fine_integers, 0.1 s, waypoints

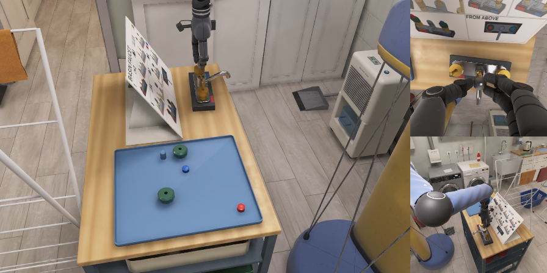R 512 -598 149, 0 0 -100, -18 -98 0, 19, tips 0 -21 176, 15 20 178, -15 20 177. Camera 881 475 837, -25 -68 -69, -94 34 0
51170,-59789,14941,31260,-2900,-3,1926,0,-2149,17614,1517,2025,17764,-1517,2029,17748

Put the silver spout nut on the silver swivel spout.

51114,-60015,14240,31362,-969,-5,470,0,-1267,17314,1517,1445,17598,-1517,1433,17581
